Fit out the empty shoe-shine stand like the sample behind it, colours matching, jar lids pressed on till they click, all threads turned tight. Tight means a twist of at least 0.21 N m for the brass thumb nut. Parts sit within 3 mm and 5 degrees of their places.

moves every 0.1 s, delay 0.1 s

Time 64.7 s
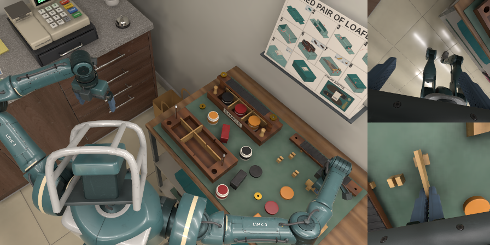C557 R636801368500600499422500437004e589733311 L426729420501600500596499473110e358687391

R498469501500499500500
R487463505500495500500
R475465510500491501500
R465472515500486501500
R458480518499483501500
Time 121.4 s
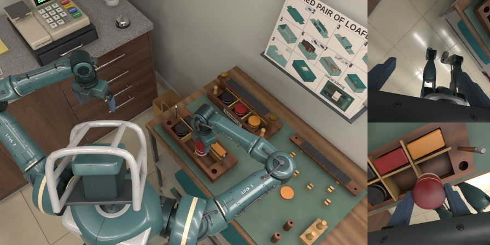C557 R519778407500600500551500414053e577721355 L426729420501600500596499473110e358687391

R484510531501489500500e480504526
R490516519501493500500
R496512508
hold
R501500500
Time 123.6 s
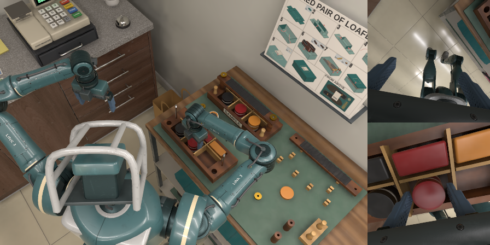C557 R513796420500600500563500422058e567730368 L426729420501600500596499473110e358687391

R503470498500500500514
R513462493
R524462486500501500500
R532465482
R535469479499501500500e520487468
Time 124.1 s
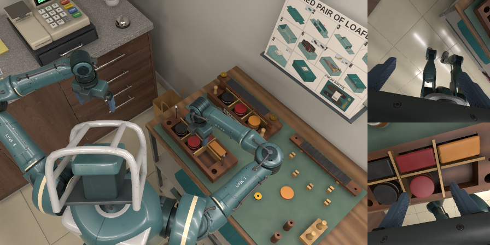C557 R521779416500600501562501421072e574722359 L426729420501600500596499473110e358687391

R537472478499501500500e519490466
R538475478500501500500e518494464
R540488477500502500500e518501461
R543501476
R543511475499501500500
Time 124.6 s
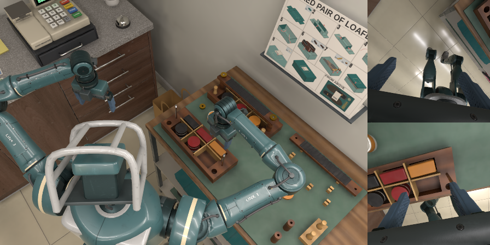C557 R539768405500600501560501420072e582720343 L426729420501600500596499473110e358687391

R542517475499501500500
R542520476
R542520476500501499500
R541520476500502499500
R541520476499502500500
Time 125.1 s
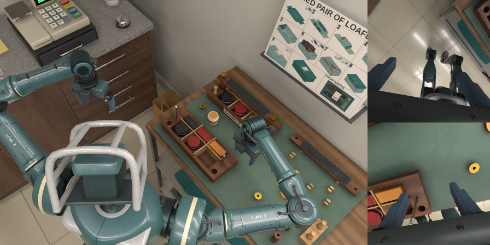C557 R565778390500600501558501419072e589729317 L426729420501600500596499473110e358687391

R541520476
R541520477500501500500
R541520477500502499500
R541521476
R541521476500501500500
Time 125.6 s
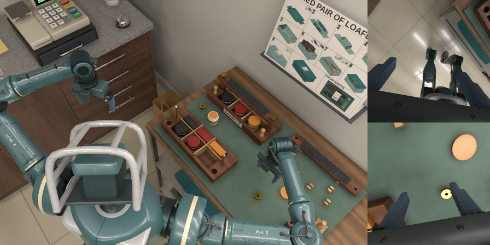C557 R586788379499600500556500417072e588732304 L426729420501600500596499473110e358687391

R540519477500501500500
R534516480
R526513484500501499500
R515507491
R505502498
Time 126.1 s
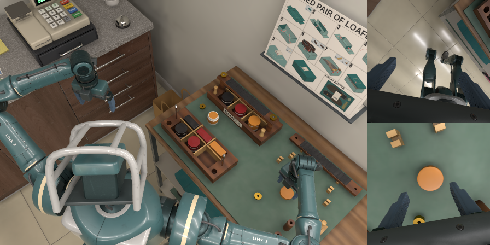C557 R605797367500600500555500416072e587734295 L426729420501600500596499473110e358687391

hold
hold
R500511503
R500521506
R500523505
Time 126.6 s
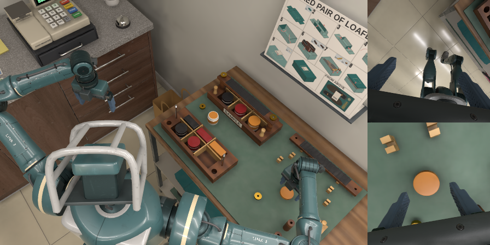C557 R607800367500600500555500416072e587734296 L426729420501600500596499473110e358687391

R500520501
R500512500
hold
hold
R500499500500500500460
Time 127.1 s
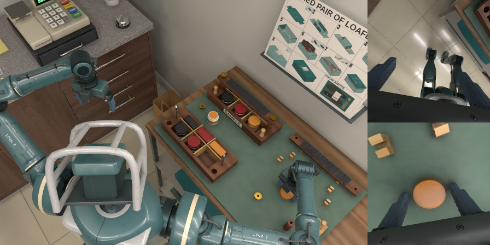C557 R607808369500600500555500416072e587735298 L426729420501600500596499473110e358687391

R500500500500500500460
R500500500501500500460
R500500500500500500460
R500500500500500500490
R500500500500500500490
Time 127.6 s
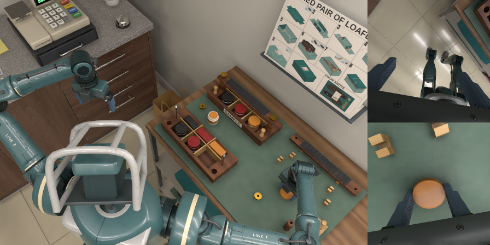C557 R607808368500600500555500416053e587735298 L426729420501600500596499473110e358687391

R500500500500500500490
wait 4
R496486504
R491474511
R483477524
R474487537
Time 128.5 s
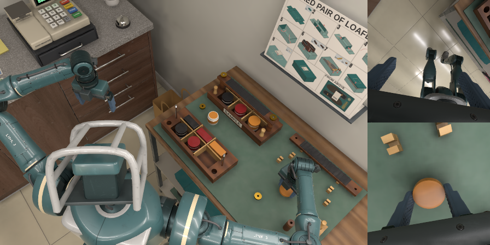C557 R604801372500600500555500416053e588734301 L426729420501600500596499473110e358687391

R470492543
R470493543
R470494543
R470494543
R470494542e496496542
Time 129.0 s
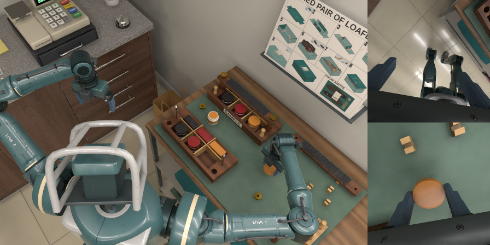C557 R589797393500600500555500416053e589734318 L426729420501600500596499473110e358687391

R469493543e494496543
R469494543e489497543
R470494542e487498542
R470493542e483497544
R470494542e480496543
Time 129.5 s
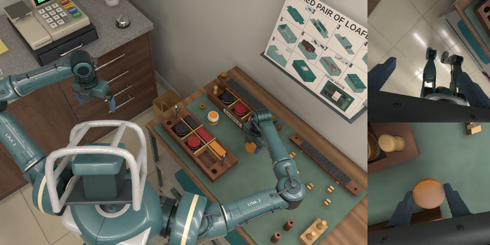C557 R572794416500600500555500416053e584733342 L426729420501600500596499473110e358687391

R470494542e477499542
R470494543e473500541
R470494542e469497540
R469493542
R470493542
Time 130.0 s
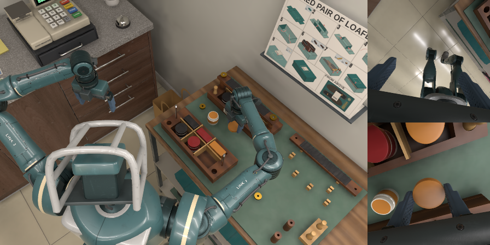C557 R555791439500600499555500416053e570731366 L426729420501600500596499473110e358687391

R471494542
R475495536
R480496528501500500500
R489498515
hold
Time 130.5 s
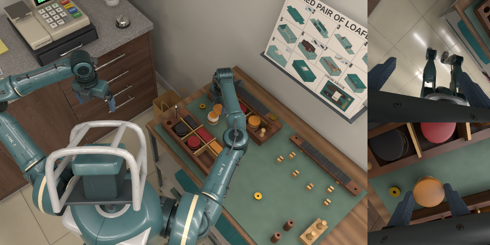C557 R540787460499600500555500416053e543731386 L426729420501600500596499473110e358687391

hold
hold
R494511495
R489522491
R492524492
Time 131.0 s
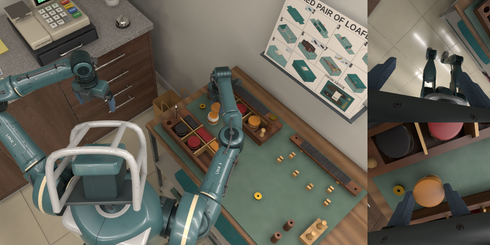C557 R538791459500600500555500416053e546733384 L426729420501600500596499473110e358687391

R496519496
R498516499
R500514500
R499514500
R501513501
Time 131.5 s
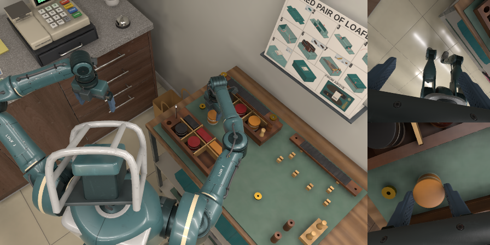C557 R536798458499600500555501416053e547736383 L426729420501600500596499473110e358687391

R501514501
hold
hold
R501497500
R501479497
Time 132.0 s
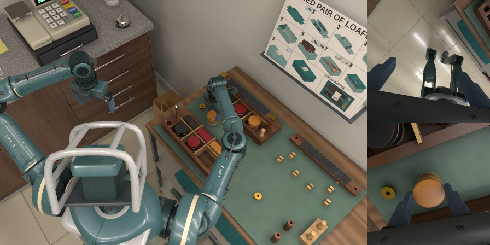C557 R536799457500600500555501416053e547737384 L426729419501600500596499473110e358687391

R499461488
R495453476501499500500
R493459466500498500500
R493468460500498500500
R492481454500498500500
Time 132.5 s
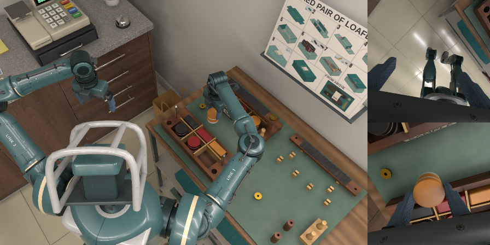C557 R534778443500600501556501417053e562726373 L426729420501600500596499473110e358687391

R491491448499497501500
R491496446499497501500
R491498447499498500500
R490500447499498500500e520499471
R490503449499497500500e519499470
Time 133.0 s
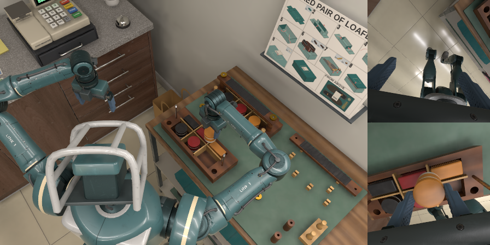C557 R529776415500600501560501420053e577725356 L426729420501600500596499473110e358687391

R493512461e513502478
R496520476499499500500
R498515490
hold
R500500499
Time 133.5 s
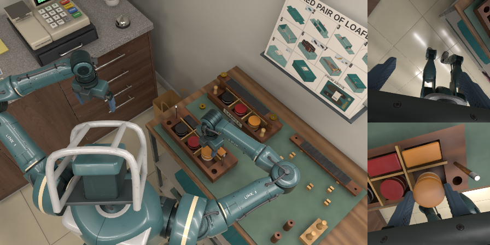C557 R527782403500600500562500421053e580727349 L426729420501600500596499473110e358687391

hold
R500500500
R500501501
R500509501
R500517501500499501500
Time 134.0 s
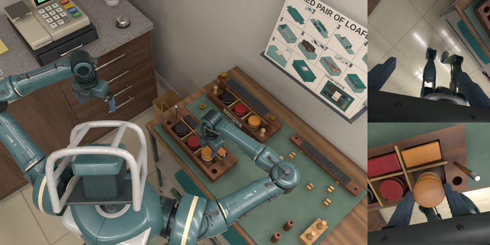C557 R527784403500600500562500421053e580727349 L426729420501600500596499473110e358687391

R500520501
R500520501
R500519501
R500517500
R500510500
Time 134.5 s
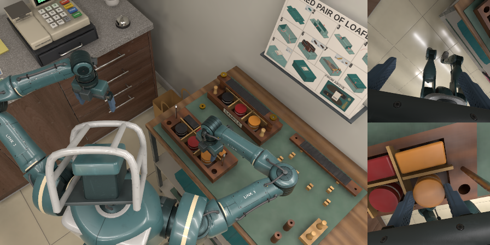C557 R527794403499600500563501422053e580732350 L426729420501600500596499473110e358687391

R500504500
hold
hold
R500500500
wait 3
R500500500500500500510
R500500500500500500506
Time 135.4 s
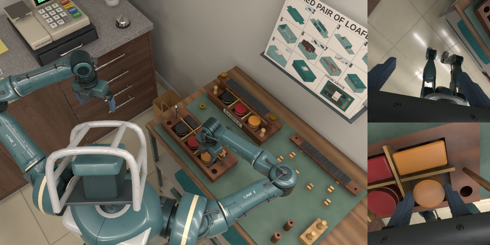C557 R527795403499600500563501422053e580732350 L426729420501600500596499473110e358687391

R500499500
R500488500
R501472499500500500478
R502458498500501500500
R503451496500502500500
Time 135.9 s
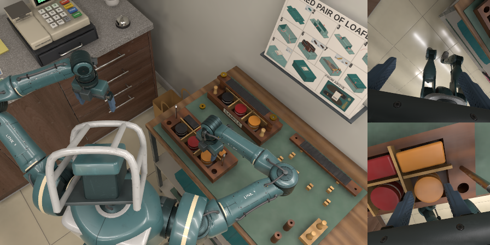C557 R527787403499600500562501422045e581728349 L426729420501600500596499473110e358687391

R510452490500505500500
R518457483500508500500
R528471475500512500500
R535486469499516500500e515499454
R539497465499518500500
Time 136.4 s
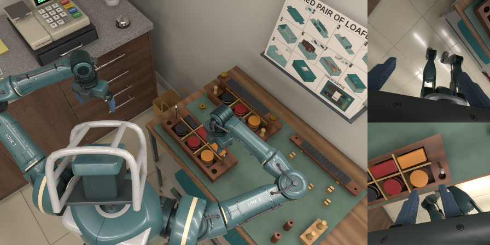C557 R535766396499600501552501415037e584723339 L426729420501600500596499473110e358687391

R540502464499518500500
R540505464500517500500
R539507464500517500500
R539508465499518500500
R539509465499518500500
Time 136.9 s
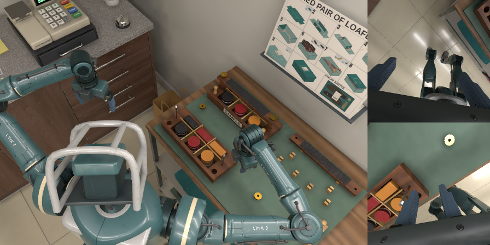C557 R557767376499600501521501402037e589729309 L426729420501600500596499473110e358687391

R539509465499518500500
R539509465499517499500
R539509465500517499500e484514461
R539510464500518500500
R539510465500518500500
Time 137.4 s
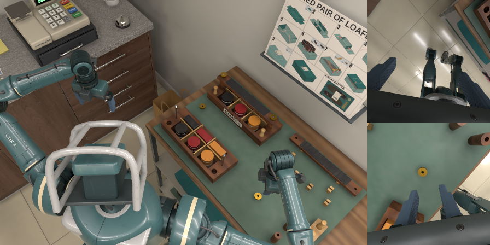C557 R581772355499600501483501401037e581738280 L426729420501600500596499473110e358687391

R539510465499517500500
R538509465499517500500e485498475
R539509465499518499500e486498479
R539509465500518499500
R539510466500517499500
